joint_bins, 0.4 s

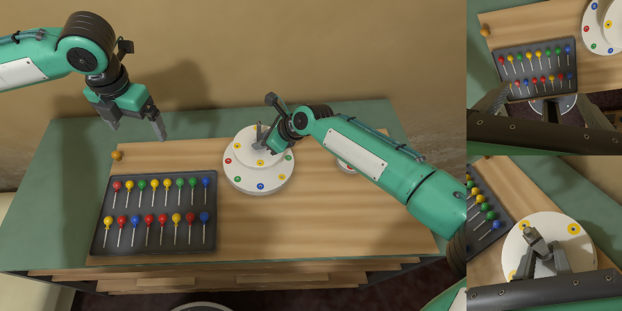R joints 93 31 -105 83 120 -44 -42, 694 -42 136, 12 62 -78, 98 -18 0, 27. L joints 112 44 -91 109 109 -98 66, 519 187 326, 0 0 -100, 0 -100 0, 110. Torso joints 610. Base. Camera 246 -154 763, 51 22 -83, 31 -95 -7

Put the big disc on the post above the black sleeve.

126 127 127 126 129 129 125 93 128 128 128 128 128 128 128 255 127 128 128 128
